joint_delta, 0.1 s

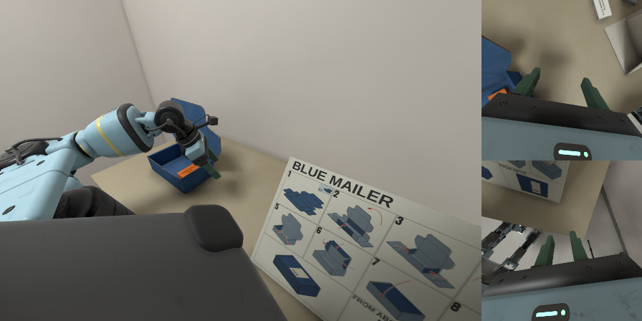R joints 152 59 -85 136 -69 93 30, 366 -214 266, 24 9 -97, 74 -66 12, 31. L joints 137 121 -92 133 -86 75 -7, 329 486 144, 45 -15 -88, -33 -94 -2, 80. Torso joints 343. Base. Head 59 36. Camera 180 75 479, 42 69 -59, 86 -52 0

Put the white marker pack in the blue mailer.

R499500499501499499500500 L495441496503531496468500 B500500500
